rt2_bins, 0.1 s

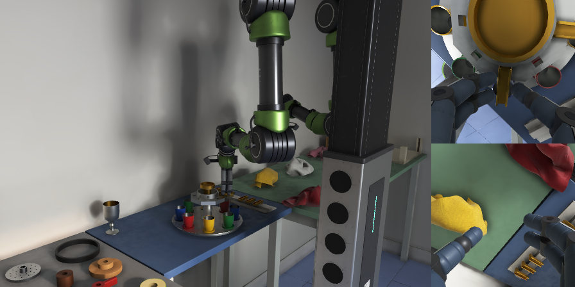R 389 -376 1003, 0 0 -100, -65 76 0, 47, tips 0 -33 146, 12 31 147, -12 31 147. L 357 40 928, -3 5 -100, 70 -71 -6, 17, tips 0 18 145, 12 -16 147, -12 -17 146. Base. Camera -530 1118 1410, 64 -74 -21, -75 -66 1

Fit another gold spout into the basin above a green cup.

0 128 128 128 128 128 128 159 128 128 128 128 128 128 128 128 128 132 120 131 126 128 101 217 128 128 128 128 128 128 128 127 129 128 128 128
